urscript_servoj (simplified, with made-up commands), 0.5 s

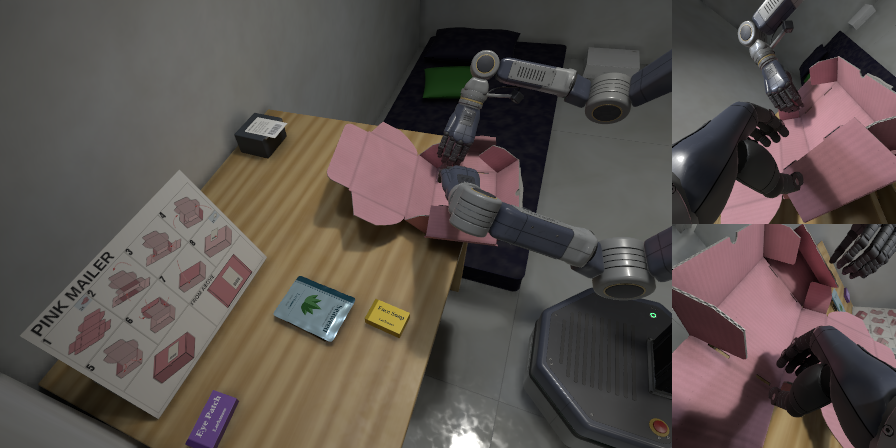R joints 15 47 -21 55 53 -87 -95, 602 -137 831, 25 3 -97, -8 100 1, 27, tips 15 25 124, 21 68 125, 4 68 125, -13 69 122, -28 71 109. L joints -1 36 13 79 49 -98 -81, 557 99 916, 27 -27 -92, -11 94 -31, 51, tips 15 -13 124, 21 -80 125, 4 -80 125, -13 -80 122, -27 -82 109. Torso joints 566. Base. Camera 474 750 1613, 34 -56 -76, -91 -38 -14
right: servoj([0.2628, 0.8192, -0.3598, 0.9549, 0.9331, -1.5201, -1.6644])
right: rq_move(182)
right: set_thumb([0.015, 0.025, 0.124])
right: set_index([0.021, 0.068, 0.125])
right: set_middle([0.004, 0.068, 0.125])
right: set_ring([-0.013, 0.069, 0.122])
right: set_little([-0.028, 0.071, 0.109])
left: servoj([-0.0132, 0.6362, 0.2196, 1.3823, 0.8501, -1.7070, -1.4206])
left: rq_move(119)
left: set_thumb([0.015, -0.013, 0.124])
left: set_index([0.021, -0.080, 0.125])
left: set_middle([0.004, -0.080, 0.125])
left: set_ring([-0.013, -0.080, 0.122])
left: set_little([-0.027, -0.082, 0.109])
set_torso([0.566])
set_base([0.000, 0.000, 0.0000])

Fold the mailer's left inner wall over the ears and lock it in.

right: servoj([0.2353, 0.8936, -0.3508, 0.8684, 0.9520, -1.4913, -1.7287])
right: set_thumb([0.015, 0.026, 0.124])
right: set_index([0.021, 0.068, 0.126])
right: set_ring([-0.012, 0.069, 0.121])
left: servoj([-0.1500, 0.3135, 0.3194, 1.7952, 0.9457, -1.4910, -1.0941])
left: rq_move(140)
left: set_thumb([0.015, -0.017, 0.124])
left: set_index([0.021, -0.077, 0.125])
left: set_middle([0.004, -0.077, 0.125])
left: set_ring([-0.013, -0.079, 0.122])
left: set_little([-0.027, -0.081, 0.109])
set_base([0.000, 0.000, -0.0002])
